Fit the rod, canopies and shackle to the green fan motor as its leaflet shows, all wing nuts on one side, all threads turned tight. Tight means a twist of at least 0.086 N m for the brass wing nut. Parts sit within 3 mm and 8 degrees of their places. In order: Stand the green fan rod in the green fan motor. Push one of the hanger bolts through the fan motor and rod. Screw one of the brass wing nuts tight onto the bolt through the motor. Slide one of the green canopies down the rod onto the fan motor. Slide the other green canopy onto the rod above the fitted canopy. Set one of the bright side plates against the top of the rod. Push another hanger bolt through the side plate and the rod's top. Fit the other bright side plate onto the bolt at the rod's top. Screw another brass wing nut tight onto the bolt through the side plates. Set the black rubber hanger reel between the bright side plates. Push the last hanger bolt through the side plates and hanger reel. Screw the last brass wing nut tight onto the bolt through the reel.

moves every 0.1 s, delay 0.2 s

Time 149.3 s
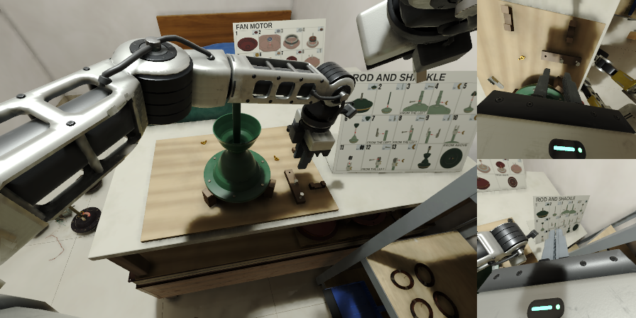C549 R559525320556551565579445474002e594478261 L541601331498600502511502401026e475532307 E508549

hold
hold
hold
hold
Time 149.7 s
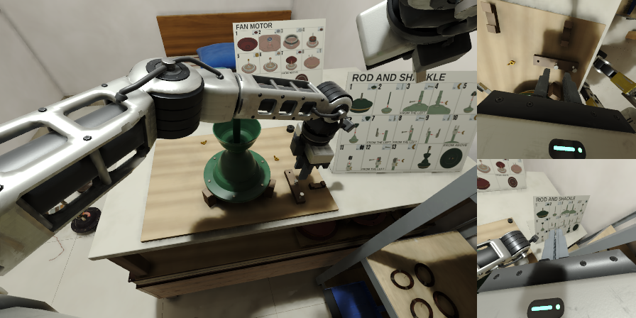C549 R559525320556551565579445474002e594478261 L542607329498600500511500401026e477535306 E508549

L499500501
hold
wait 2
L500513500500498500500
L499525500500497500500
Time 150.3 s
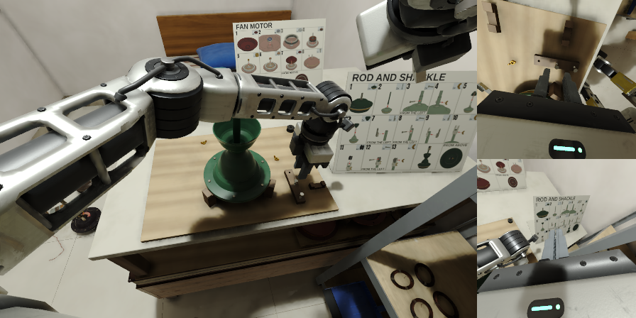C549 R559525320556551565579445474002e594478261 L541607329498600500511500401026e476535306 E508549

L499526499
L500518500500498500500
L500510500
hold
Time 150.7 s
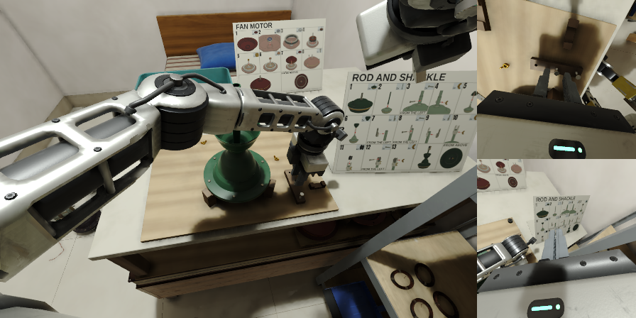C549 R559525320556551565579445474002e594478261 L541616329498600500514500401026e478541304 E508549

hold
hold
L500500500500500500474
hold
hold
